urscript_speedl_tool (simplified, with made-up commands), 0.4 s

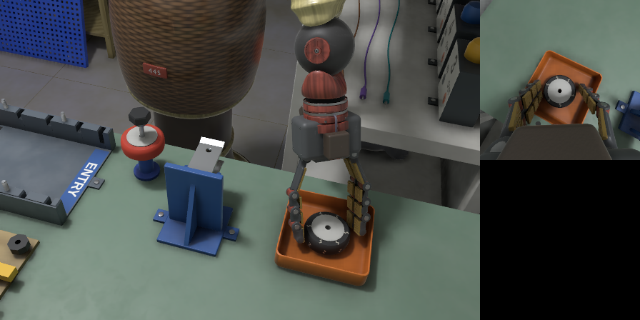R 162 609 467, 11 90 -43, -97 0 -25, 84. Camera 646, 3 71 71, 100 -4 0

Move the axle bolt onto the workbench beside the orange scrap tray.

speedl(in_tool([0.037, 0.034, -0.132, 0.01, -0.06, 0.06]), a=5)
rq_move(170)
